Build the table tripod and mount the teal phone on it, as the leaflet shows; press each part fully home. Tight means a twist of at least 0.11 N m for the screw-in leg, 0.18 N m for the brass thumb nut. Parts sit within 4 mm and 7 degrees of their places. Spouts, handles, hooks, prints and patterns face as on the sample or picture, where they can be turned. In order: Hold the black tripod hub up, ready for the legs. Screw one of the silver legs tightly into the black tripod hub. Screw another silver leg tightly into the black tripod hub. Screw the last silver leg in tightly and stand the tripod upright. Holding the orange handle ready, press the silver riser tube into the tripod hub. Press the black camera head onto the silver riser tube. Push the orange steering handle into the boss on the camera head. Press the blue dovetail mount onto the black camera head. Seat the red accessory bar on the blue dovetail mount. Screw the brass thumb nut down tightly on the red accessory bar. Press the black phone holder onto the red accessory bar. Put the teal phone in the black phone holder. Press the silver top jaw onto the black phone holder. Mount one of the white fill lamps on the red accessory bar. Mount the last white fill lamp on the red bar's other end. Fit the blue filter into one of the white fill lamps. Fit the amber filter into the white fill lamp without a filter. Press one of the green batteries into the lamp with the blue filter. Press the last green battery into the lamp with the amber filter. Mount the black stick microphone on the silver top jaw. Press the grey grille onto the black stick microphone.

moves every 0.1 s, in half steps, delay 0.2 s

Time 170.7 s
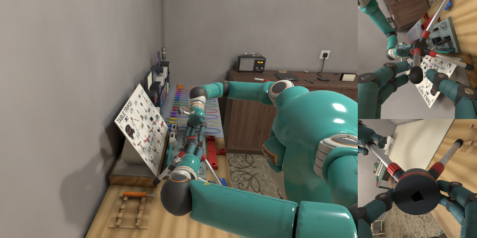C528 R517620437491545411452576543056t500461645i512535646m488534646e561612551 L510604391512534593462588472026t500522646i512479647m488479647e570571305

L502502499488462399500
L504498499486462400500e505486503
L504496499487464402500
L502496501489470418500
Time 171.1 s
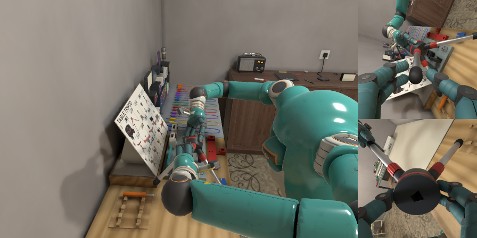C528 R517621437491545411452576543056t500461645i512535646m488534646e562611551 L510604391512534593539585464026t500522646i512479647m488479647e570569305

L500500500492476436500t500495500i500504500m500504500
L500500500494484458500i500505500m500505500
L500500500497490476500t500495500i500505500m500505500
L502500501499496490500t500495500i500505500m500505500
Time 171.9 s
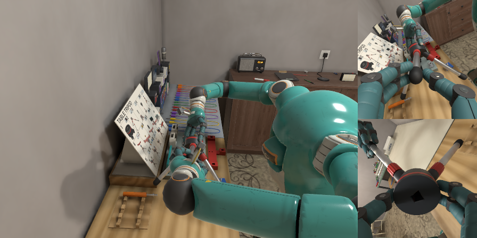C528 R517620437491545411452576543056t500461645i512535646m488534646e562612551 L511603391512535593588541474013t500515646i512486647m488484647e571567306

Lt500474486i500519491m500521491
L500500500501502502500t500473486i500519491m500521491
L500500500500504508500
L500500500501506516500t500476487
L500500500503512534500
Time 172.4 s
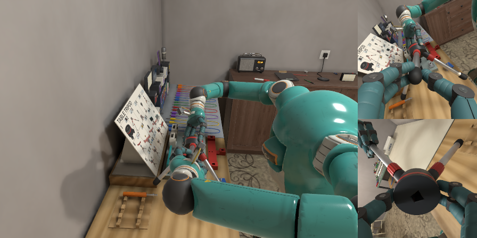C528 R517620437491545411452576543056t500461645i512535646m488534646e562612551 L511603391512534593587542473009t500513645i512488646m488485647e570567306

L500502500506520552500
L500502500511528574500
L498502501513534590500
L498500501513536596500
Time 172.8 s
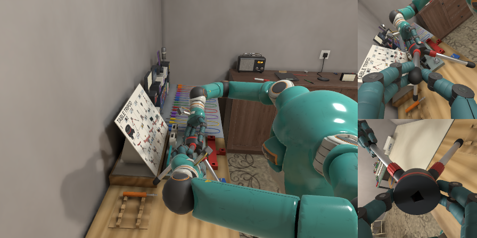C528 R517620437491545411452576543056t500461645i512535646m488534646e562612551 L511604391512535593567567467009t500513645i512488646m488485647e570568306

L498500501511536599500e500500500
L498500501512536601500
L498498501512538601500
L498500501512538601500
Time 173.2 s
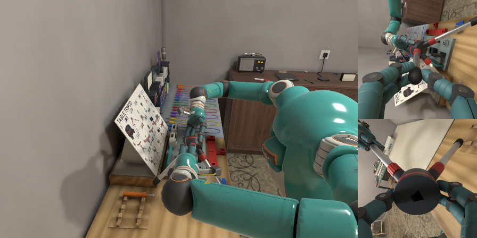C528 R517620437491545411452576543056t500461645i512535646m488534646e562612551 L510604391512535593498594466009t500513645i512488646m488485647e570569306

L498500501512536601500
L500498500514536600500
L500496500512538601500
L500498500511538599500e500500500
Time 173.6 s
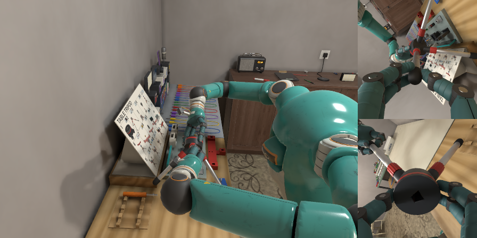C528 R517620437491544411452576543056t500461645i512535646m488534646e562612551 L510604392511534593428567484009t500513645i512488646m488485647e570571305

L500498500511536599500
L501496502514536600500
L500498500514538600500m500521490
L500498500512538601500
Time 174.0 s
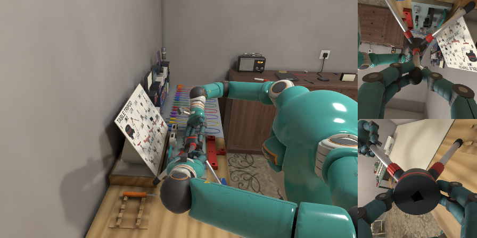C528 R517620437491544411452576543056t500461645i512535646m488534646e562612551 L510603392512535593401501512009t500513645i512488646m488485647e570572305

L502498499512536601500
L502498499513536598500
L502498499514538600500e502500499
L502498499514538600500
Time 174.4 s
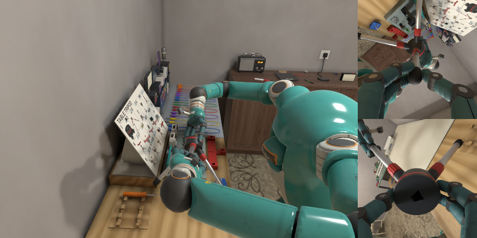C528 R517620437491544411452576543056t500461645i512535646m488534646e562612551 L510603392512535593432434533009t500513645i512488646m488486646e570574304

L504496499514536600500
L504500499514536600500
L502500499514536600500t500475486i500520490m500522489
L502500499511538599500t500475487i500519491m500522490
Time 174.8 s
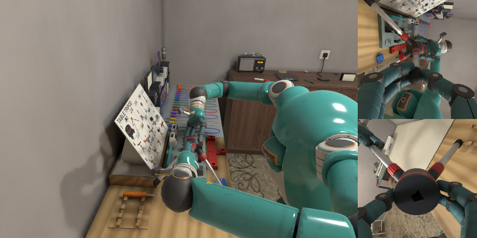C528 R517620437491544411452576543056t500461645i512535646m488534646e561612551 L510602392512534593504406534009t500513645i512488646m488486646e570575304

L502500499511536597500t500476488m500521491
L501500498511532582500e500500500
L501500498510524564500t500482491i500514494m500516493
L502500499506516544500t500494497i500505498m500506498
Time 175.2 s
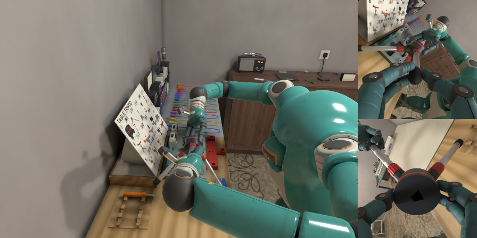C528 R517620437491545411452576543056t500461645i512535646m488534646e561612551 L511603392512535593571432517009t500513645i512488646m488486646e571577303

L502502499503510526500t500501500i500499500m500499500
L499500498501506512500t500502500i500498500m500498500
L499500498501502504500t500502500i500497500m500497500
L500500500500498494500t500503500i500496500m500496500
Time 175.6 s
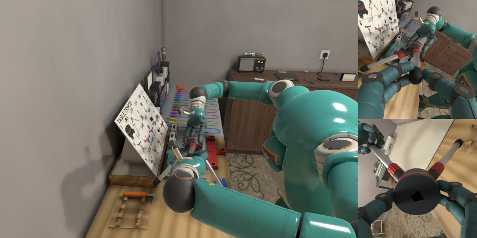C528 R517620437491545411452576543056t500461645i512535646m488534646e562611551 L511603392512535593589455506013t500515645i512486646m488485647e571577303

L500498500498494484500t500506500i500493500m500494500
L500498500495488466500
L500498500494480450500i500496500m500498500
L501500502492472427500i500499500
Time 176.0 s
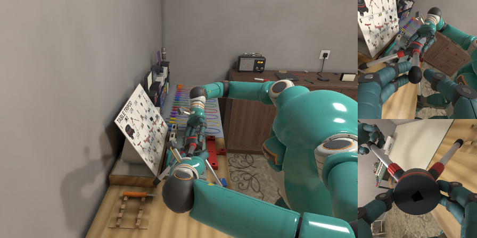C528 R517621437491545411452576543056t500461645i512535646m488534646e562611551 L511603392512535593585448508022t500519645i512481647m488480647e571577303

L498500501489466410500
L498498501487464402500
L498498501488462399500e499486504
L498500501488462399500
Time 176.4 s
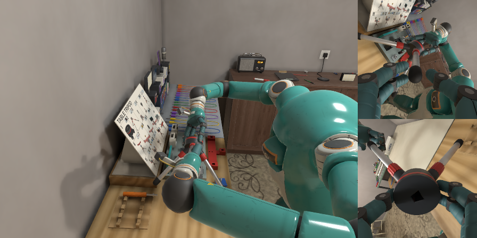C528 R517620437491545411452576543056t500461645i512535646m488534646e562611551 L511603392512534593540413527026t500522645i512479647m488478647e570576303

L498500501486462400500
L498500501486462398500
L498500501488462399500
L500502500488462399500
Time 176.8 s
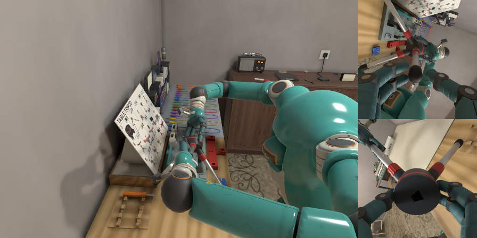C528 R517620437491545411452576543056t500461645i512535646m488534646e562611551 L510602392512535593463414536026t500522645i512479647m488479647e570574304

L499502498488462399500
L499502498488464399500e497488505
L500502500488464399500
L500502500486462400500
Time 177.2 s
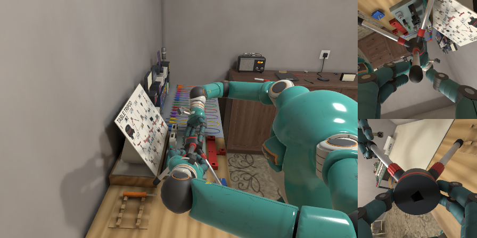C528 R517620437491545411452576543056t500461645i512535646m488534646e562611551 L510603392511534593408467523026t500522645i512479647m488479647e570574304

L502502499486462398500
L502502499488462399500
L502502499488462399500
L502500499488464399500
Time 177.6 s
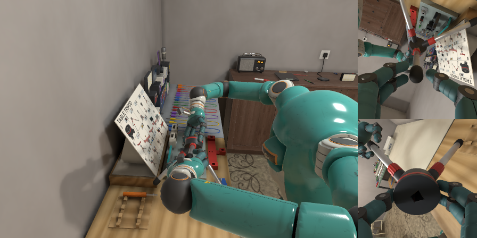C528 R517620437491545411452576543056t500461645i512535646m488534646e562611551 L510603392512535593409541496026t500522645i512479647m488479647e570572305

L502500499488464399500e499488504
L502500499488462399500
L502500499486462400500
L504500499486464400500
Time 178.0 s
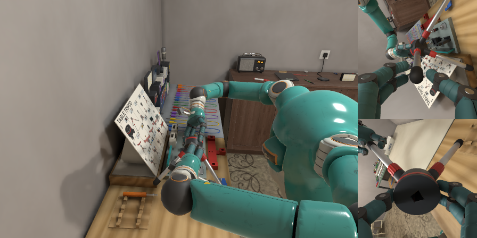C528 R517621437491545411452576543056t500461645i512535646m488534646e562612551 L510604391512534593464589472026t500522645i512479647m488479647e570570305

L502500499488464399500
L502500499488462399500
L502498501487464402500e501488504
L502498501489470416500
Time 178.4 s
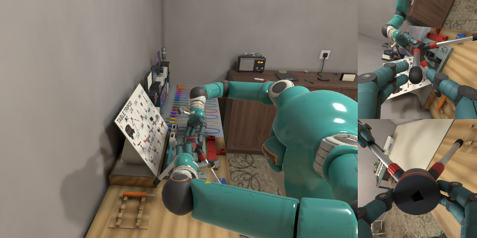C528 R517620437491545411452576543056t500461645i512535646m488534646e562611551 L511604391512535593541584464026t500522645i512479647m488479647e570569306

L501498502492476436500t500496500i500504500m500504500
L500500500494484458500t500495500i500505500m500505500
L502500499497490476500t500495500i500505500m500505500
Lt500495500i500505500m500505500
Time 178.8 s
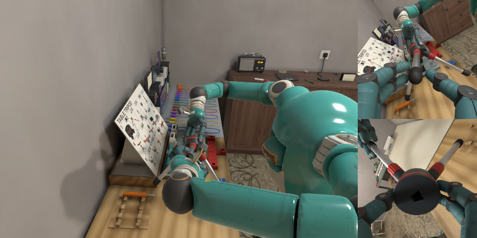C528 R517620437491545411452576543056t500461645i512535646m488534646e561612551 L511603392512535593585545472023t500520645i512480647m488480647e570567306

Lt500495500i500505500m500505500
L501500502t500495500i500505500m500505500
Lt500501500i500505500m500500499
Lt500487494i500509496m500511496
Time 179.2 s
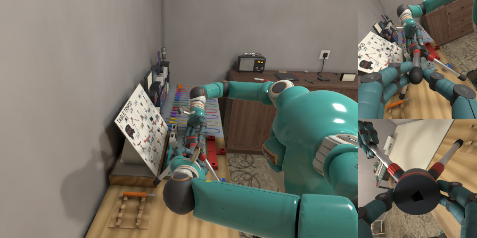C528 R517620437491545411452576543056t500461645i512535646m488534646e561612551 L511603392512535593589539474013t500515646i512486647m488484647e571567306

Lt500474486i500519491m500521491
L500500500501502502500t500472484i500519490m500522490
L500500500500504508500t500475487i500517492m500520491
L500500500502506516500
L500500500505512534500
L500500500506518552500
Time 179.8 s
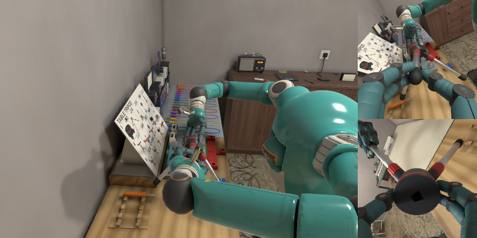C528 R517620437491545411452576543056t500461645i512535646m488534646e561612551 L511603392512535593588540474009t500513645i512488646m488486646e570567306

L499502498508526571500
L499502498509532585500
L498500501512534592500e496502501
L498500501512536594500
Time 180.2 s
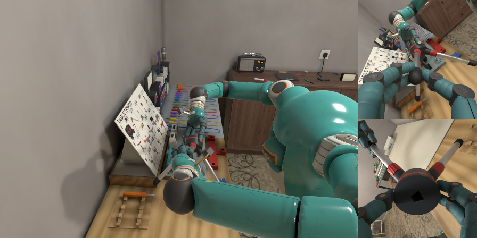C528 R517620437491545411452576543056t500461645i512535646m488534646e561612551 L511604392512535593563570466009t500513645i512488646m488486646e571568306

L498500501512536592500
L498500499512534592500
L498498499512534594500
L498498501510534595500
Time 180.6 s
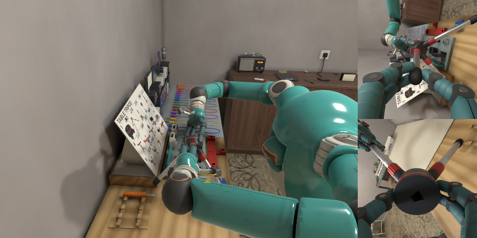C528 R517620437491545411452576543056t500461645i512535646m488534646e562612551 L510604392512535593495594466009t500513645i512488646m488486646e570569306

L498498501510534593500
L500498500512534592500e500500500
L500498500512536594500
L500498500512536594500
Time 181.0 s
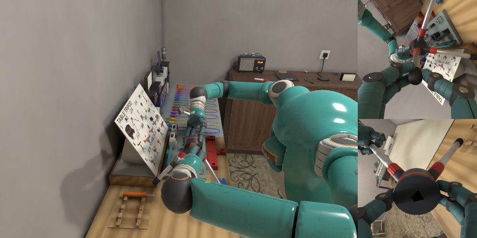C528 R517620437491544411452576543056t500461645i512535646m488534646e562612551 L510603392511535593430569483009t500513645i512488646m488486646e570571305

L500498500512534594500
L500498500512534594500
L500496500512534594500
L500496500512534594500
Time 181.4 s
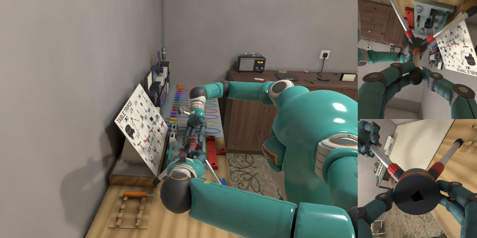C528 R517620437491544411452576543056t500461645i512535646m488534646e562612551 L510603392512534593401508509009t500513645i512488646m488486646e570572305

L502498499512534594500e502500499
L502498499510532588500
L502498499508526571500
L502498499505518548500t500473485i500520490m500523489
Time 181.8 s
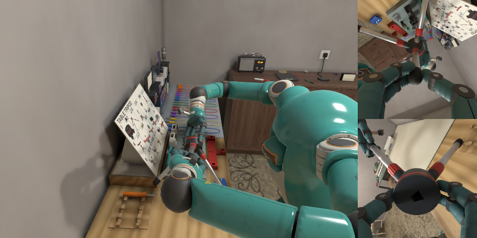C528 R517620437491544411452576543056t500461645i512535646m488534646e562612551 L510603392512534593424443531009t500513645i512488646m488486646e570574304

L502498499506514536500
L500498500505512534500t500476487i500517492m500520491
L500500500505512534500
L502500499503512534500t500473485i500520490m500523489
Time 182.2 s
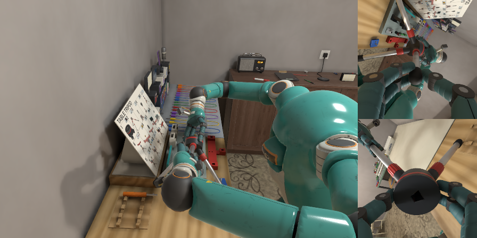C528 R517620437491544411452576543056t500461645i512535646m488534646e561612551 L510603392512535593459416536009t500513645i512489646m488486646e570574304

L502498499503514534500t500476487i500517492m500520491
L501498498505514534500
L501500498505512534500t500473485i500520490m500523489
L501500498506512536500t500474486i500519491m500522490
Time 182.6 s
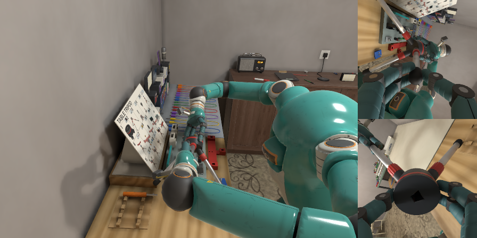C528 R517620437491544411452576543056t500461645i512535646m488534646e562612551 L510603392512535593485408537009t500513645i512489646m488486646e570575304

L502500499505512534500t500471483i500521489m500524488
L500498500505512534500t500469481i500524488m500526487
L500500500503514534500t500467479i500525487m500528486
L501500498503514534500
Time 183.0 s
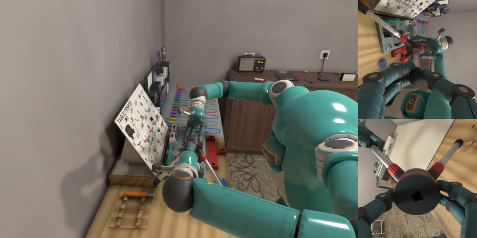C528 R517620437491544411452576543056t500461645i512535646m488534646e561612551 L511603392511534593512406533009t500513645i512488646m488486646e570576304

L501498498505512534500
L501498498505512534500e502498499
L501500498503510526500
L500500500503506518500
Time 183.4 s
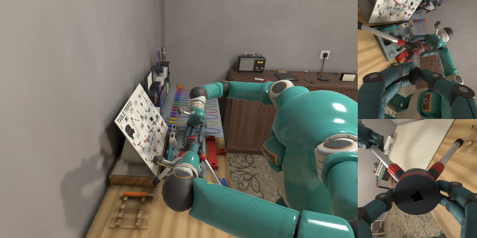C528 R517620437491545411451576543056t500461645i512535646m488534646e561612551 L511603392512535593538412528009t500513645i512489646m488486646e570577303

L500500500502504514500
R500498500500500500500 L500500500499500498500
hold
hold
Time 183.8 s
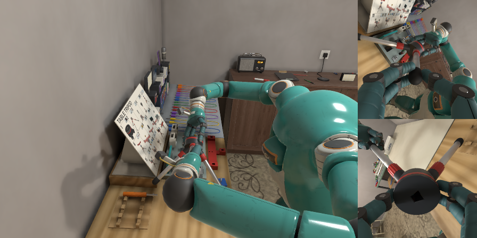C528 R517621437491545411451576543056t500461645i512535646m488534646e562611551 L511603392511535593552418524008t500513645i512489646m488486646e571576303

hold
hold
R500498500498500499500 Lt500473485i500520490m500523490
Lt500489496i500508497m500509497
Lt500501500i500499500m500499500
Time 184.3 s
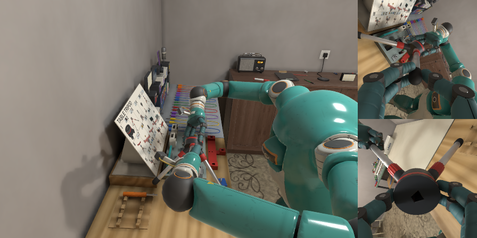C528 R517620437490545411451575544056t500461645i512535646m488534646e561611551 L511603392512535593549417525008t500513645i512489646m488486646e570576304

Lt500502500i500498500m500498500
Lt500503500i500497500m500497500
Lt500503500i500497500m500496500
Lt500510500i500488500m500490500
Li500487500m500489500
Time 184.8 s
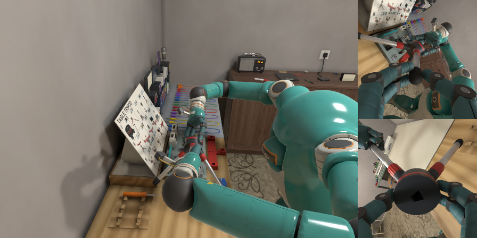C528 R517620437491545411451576543056t500461645i512535646m488534646e561611551 L511603392512535593549417525014t500516645i512486646m488484647e570576304

Li500491500m500494500
Li500497500
hold
hold
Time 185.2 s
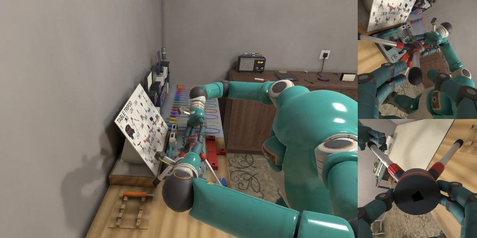C528 R517620437491545411452576543056t500461645i512535646m488534646e561611551 L511603392512535593549417525033t500525645i512475646m488474647e570576304

L499494484
L496486464t500497500i500503500m500504500
L494482443493498498500t500493498i500505499m500505499
R502498499499502498500 L496482433485494492500t500498500i500502500m500503500
R500502492502504493500 L498490434473488485500t500493498i500506499m500506498
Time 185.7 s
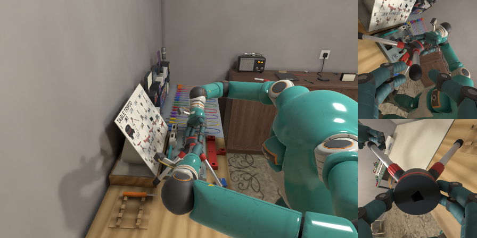C528 R517620437491545411451576543056t500461645i512535646m488534646e561611551 L510601389512535593549417525033t500525645i512475646m488475647e571576303

R499504482504508484500 L501504444462484477500t500485495i500512497m500512496
R497506476508516471500 L503512453458482477500t500502501i500500501m500499501
R496506478513524459500 L504516455456480477500
R496504480517530451500 L505518457457476479500i500493502
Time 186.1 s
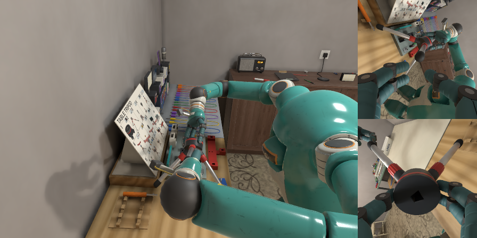C528 R517621435491547412457578546056t500461645i512535646m488534646e560610550 L509600375509550586538418544018t500517643i512482645m488482645e576573302

R497502482517532451500 L506518461460476482500
R497500482518536453500 L505518465465478487500m500499500
R497502482518538453500 L504518470472482489500
R499502482518540453500 L503516474483490492500
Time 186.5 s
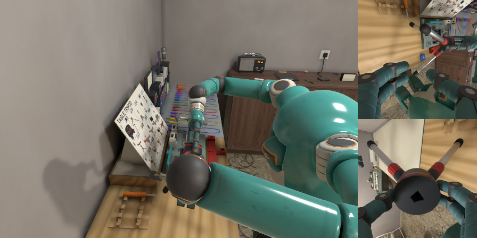C528 R516623431492560420495579560056t500461645i512535646m488534646e553602544 L510604366506573568517432571027t500523645i512479647m488478647e577571302

R498504484519542455500 L505512480491496496500
R497504482520544459500 L503508487
R499504482520544461500
R499502482519546464500
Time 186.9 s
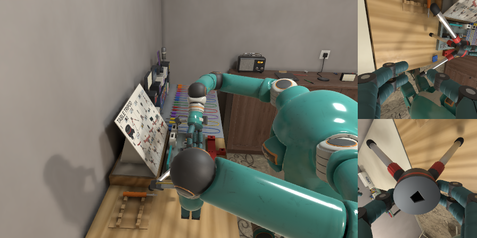C528 R515624427493573432539565566056t500461645i512535646m488534646e546594536 L511608360504582557507442582028t500523645i512478647m488478647e578570302

R498504484519548464500
R498504484520550467500
R498504484520550469500e481464447
R497504482521552471500e485460448
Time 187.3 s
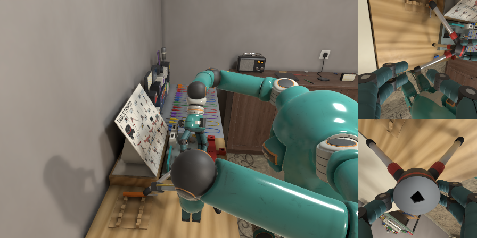C528 R515626424494584446575539554056t500461645i512535646m488534646e541588526 L511608359504582557507443582028t500523645i512478647m488478647e579570302

R497506482521554473500e486468444
R497506482521554478500e488472443
R499510484521552479500
R498506486520552484500
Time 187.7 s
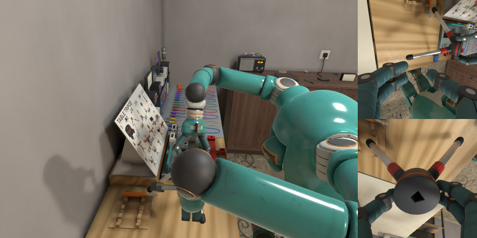C528 R514627420496593462596514525056t500461645i512535646m488534646e537580515 L511608359504582557507443582028t500523645i512478647m488478647e579570302

R498506486519552486500
R498508486519550486500
R501510487520548488500
R499512488519546493500
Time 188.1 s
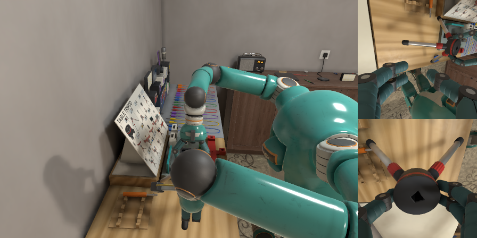C528 R514630417497598478599500487056t500461645i512535646m488534646e535576503 L511608359504582557507443582028t500523645i512478647m488478647e579570302

R499518488517542495500
R499530490512532497500
R501540496506518498500
R499538498502508499500
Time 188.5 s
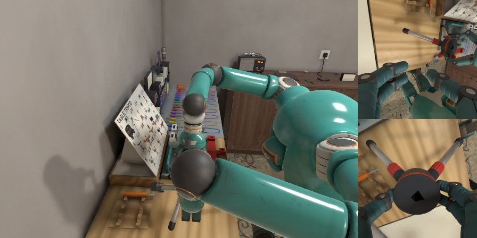C528 R513633415499600491590497457056t500461645i512535646m488534646e535574492 L511608359504582557507443582028t500523645i512478647m488478647e579570302

R500528500
R500514500
hold
hold
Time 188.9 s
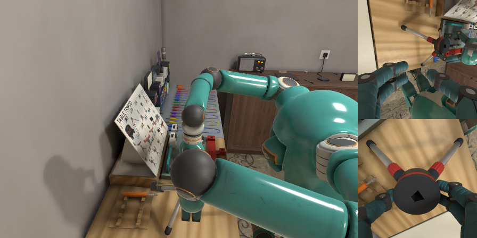C528 R513642414499600496584498446056t500461645i512535646m488534646e534577489 L511608359504582557507443582028t500523645i512478647m488478647e579570302

hold
R500498500
R500504500
R500508500
R502508499
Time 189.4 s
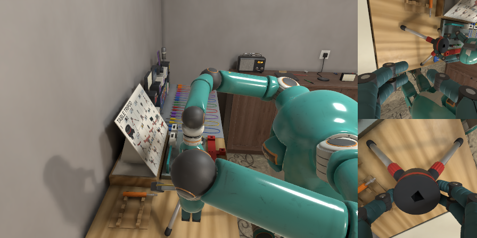C528 R513642414499600495584498446056t500461645i512535646m488534646e534578489 L511608359504582557507443582028t500523645i512478647m488478647e579570302

R502506499
R501508502
R501508502
R500508500
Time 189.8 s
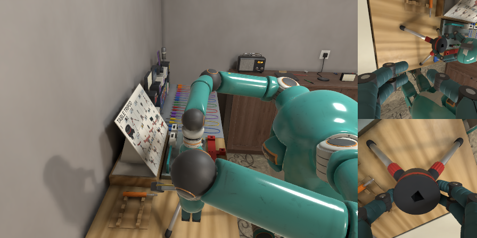C528 R513645414499600495584498446056t500461645i512535646m488534646e534579489 L511608359504582557507443582028t500523645i512478647m488478647e579570302

R499508498
R500498500
hold
hold
